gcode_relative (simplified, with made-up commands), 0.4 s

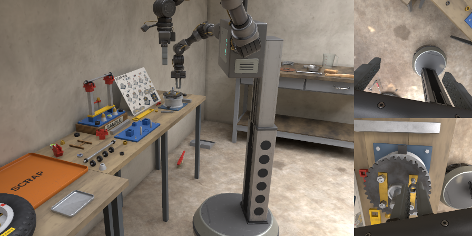R 357 -626 151, 0 1 -100, -99 16 0, 12. L 448 374 541, 0 0 -100, 0 -100 0, 110. Base. Camera 434 1746 785, -3 -94 -35, -100 3 0

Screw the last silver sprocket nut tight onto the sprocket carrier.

T1 G91 G1 X-0.6 Y0.0 Z-13.6 A-0.2 B0.0 C0.0 S0.3
